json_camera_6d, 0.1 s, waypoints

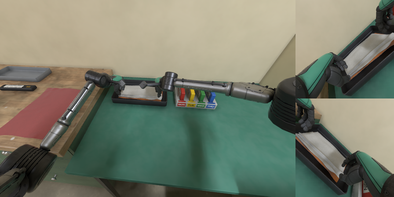R 60 -32 681, 1 59 81, -10 -81 58, 22, tips 15 28 125, 21 65 125, 4 66 125, -12 66 122, -28 68 109. L -155 -45 698, 5 59 80, -27 78 -56, 23, tips 15 -28 125, 21 -65 125, 4 -66 126, -13 -66 121, -28 -67 110. Base. Head 6 38. Camera 1351, -1 -74 -67
{"right": {"position": [0.060, -0.032, 0.681], "rotation": [-0.995, 0.081, -0.053, -0.097, -0.806, 0.585], "gripper": 0.022, "thumb": [0.015, 0.028, 0.125], "index": [0.021, 0.065, 0.125], "middle": [0.004, 0.066, 0.125], "ring": [-0.012, 0.066, 0.122], "little": [-0.028, 0.068, 0.109]}, "left": {"position": [-0.155, -0.045, 0.698], "rotation": [0.961, 0.189, -0.202, -0.272, 0.782, -0.561], "gripper": 0.023, "thumb": [0.015, -0.028, 0.125], "index": [0.021, -0.065, 0.125], "middle": [0.004, -0.066, 0.126], "ring": [-0.013, -0.066, 0.121], "little": [-0.028, -0.067, 0.110]}, "base": [0.000, 0.000, 0.000], "head": [0.099, 0.661]}

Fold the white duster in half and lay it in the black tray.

{"right": {"position": [0.058, -0.047, 0.643], "rotation": [-0.995, 0.080, -0.053, -0.096, -0.810, 0.578], "gripper": 0.029, "thumb": [0.015, 0.024, 0.124], "index": [0.021, 0.069, 0.125], "middle": [0.004, 0.070, 0.125], "ring": [-0.012, 0.070, 0.122], "little": [-0.028, 0.072, 0.109]}, "left": {"position": [-0.158, -0.061, 0.660], "rotation": [0.961, 0.191, -0.198, -0.271, 0.785, -0.557], "gripper": 0.029, "thumb": [0.015, -0.024, 0.125], "index": [0.021, -0.069, 0.126], "middle": [0.004, -0.070, 0.126], "ring": [-0.013, -0.070, 0.122], "little": [-0.027, -0.071, 0.110]}, "base": [0.000, 0.000, 0.000], "head": [0.098, 0.658]}
